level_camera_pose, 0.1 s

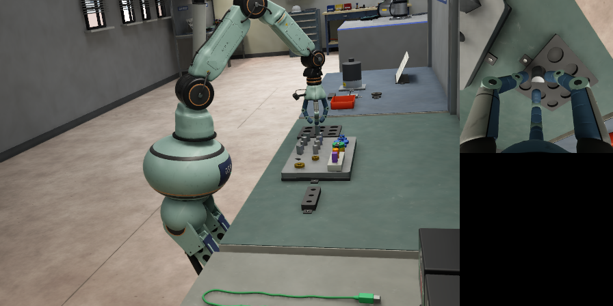R 297 519 2053, -1 100 0, 9 0 100, 32, tips 0 -24 146, 21 12 146, -21 12 147. Base. Camera 572, -3 29 96, 99 11 0
R574630763499600500509500600032t500500500i500500500m500500500 B500500500

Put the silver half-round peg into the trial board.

R574632764499600500512500599032
